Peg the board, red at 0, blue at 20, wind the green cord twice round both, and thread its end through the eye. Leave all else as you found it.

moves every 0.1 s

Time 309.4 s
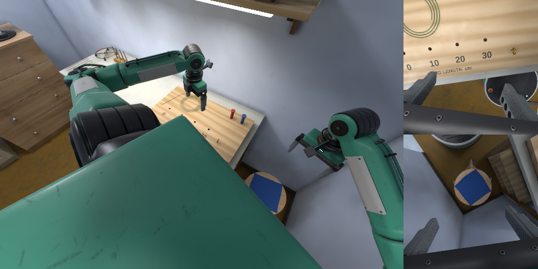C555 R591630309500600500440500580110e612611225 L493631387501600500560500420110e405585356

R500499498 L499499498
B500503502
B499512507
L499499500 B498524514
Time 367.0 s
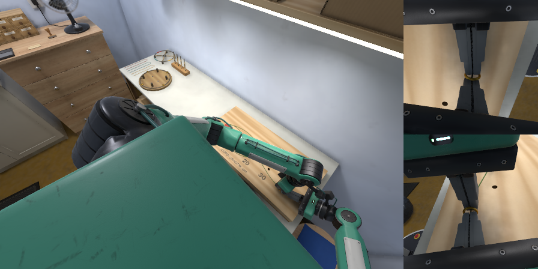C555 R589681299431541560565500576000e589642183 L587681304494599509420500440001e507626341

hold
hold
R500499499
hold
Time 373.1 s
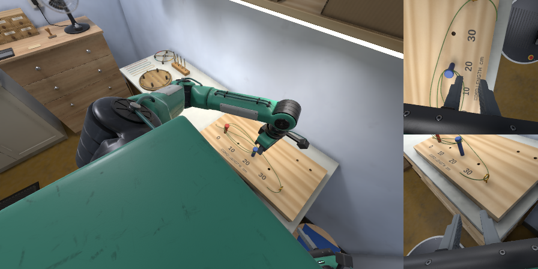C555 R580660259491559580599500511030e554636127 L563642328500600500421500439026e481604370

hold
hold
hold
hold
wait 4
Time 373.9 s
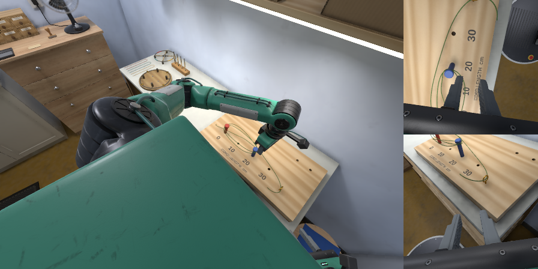C555 R580659258491559580599500511030e554635127 L563642328500600500421500439026e481604370

hold
hold
hold
hold
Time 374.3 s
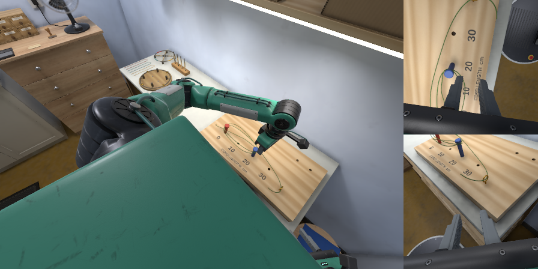C555 R580659258491559580599500511030e554635127 L563642328500600500421500439026e481604370

hold
hold
hold
hold
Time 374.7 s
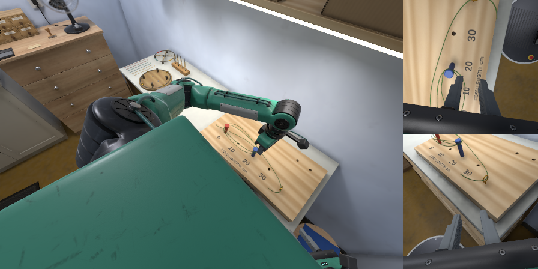C555 R580659258491559580599500511030e554636127 L563642328500600500421500439026e481604370

done
